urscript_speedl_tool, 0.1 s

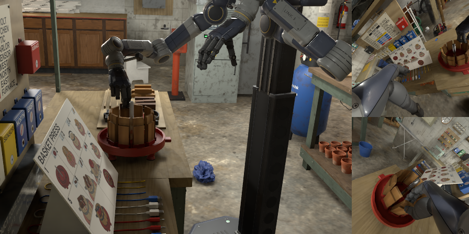R -177 461 1405, 5 100 -7, 34 -9 -94, 5, tips 16 35 125, 25 54 126, 7 56 126, -10 43 56, -22 42 51. L 135 237 1152, 0 100 0, 90 0 43, 96, tips 15 12 123, 21 -106 124, 4 -106 125, -13 -107 122, -28 -104 102. Base. Camera 621, 1 34 94, 100 -4 0

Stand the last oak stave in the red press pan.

speedl(in_tool([0.005, 0.014, 0.029, 0.13, -0.06, 0.01]), a=5) # right
rq_move(255) # right
set_thumb([0.000, 0.000, 0.000]) # right
set_index([0.000, 0.000, 0.000]) # right
set_middle([0.000, 0.000, 0.000]) # right
set_ring([0.000, 0.000, 0.000]) # right
set_little([0.000, 0.000, 0.000]) # right
speedl(in_tool([0.000, 0.000, 0.000, 0.00, 0.00, 0.00]), a=5) # left
rq_move(0) # left
set_thumb([0.000, 0.000, 0.000]) # left
set_index([0.000, 0.000, 0.000]) # left
set_middle([0.000, 0.000, 0.000]) # left
set_ring([0.000, 0.000, 0.000]) # left
set_little([0.000, 0.000, 0.000]) # left
set_base([0.000, 0.000, 0.00])
